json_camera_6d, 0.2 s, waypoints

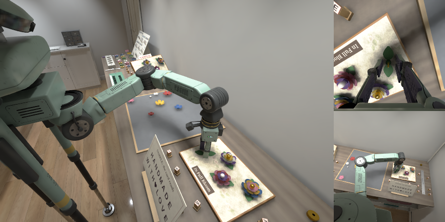R 160 163 636, 4 81 58, 13 -58 80, 32. Base. Camera 1406, -4 -81 -58
{"arm": {"position": [0.160, 0.163, 0.636], "rotation": [-0.991, -0.045, 0.127, 0.130, -0.581, 0.803], "gripper": 0.032}, "base": [0.000, 0.000, 0.000]}

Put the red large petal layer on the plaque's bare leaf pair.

{"arm": {"position": [0.160, 0.159, 0.634], "rotation": [-0.991, -0.045, 0.128, 0.130, -0.581, 0.803], "gripper": 0.032}, "base": [0.000, 0.000, 0.000]}
